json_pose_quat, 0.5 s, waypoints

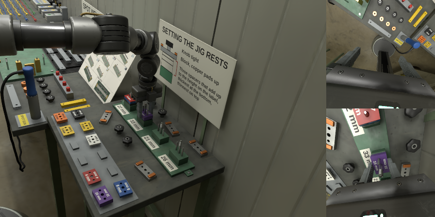R 614 -422 58, 0 0 -100, 94 -34 0, 40. L 352 160 349, 0 0 -100, 0 -100 0, 110. Base. Camera -126 -1008 683, 70 48 -53, 61 -79 10
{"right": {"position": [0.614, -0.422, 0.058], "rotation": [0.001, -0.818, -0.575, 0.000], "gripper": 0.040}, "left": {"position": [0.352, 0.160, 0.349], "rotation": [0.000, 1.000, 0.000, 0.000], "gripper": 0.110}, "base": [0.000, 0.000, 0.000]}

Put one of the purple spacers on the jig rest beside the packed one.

{"right": {"position": [0.614, -0.422, 0.055], "rotation": [0.000, -0.818, -0.575, -0.001], "gripper": 0.051}}
